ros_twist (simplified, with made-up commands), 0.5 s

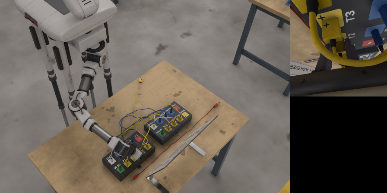R 802 -160 83, 0 57 -82, -100 0 0, 25. Base. Camera 1441 -771 1649, -45 45 -77, 70 72 1

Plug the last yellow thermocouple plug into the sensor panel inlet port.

twist: {linear: {x: 0.000, y: -0.005, z: 0.014}, angular: {x: 0.00, y: 0.00, z: 0.00}}
gripper: {position: 0.039}
cmd_vel: {linear: {x: 0.000, y: 0.000}, angular: {z: 0.000}}
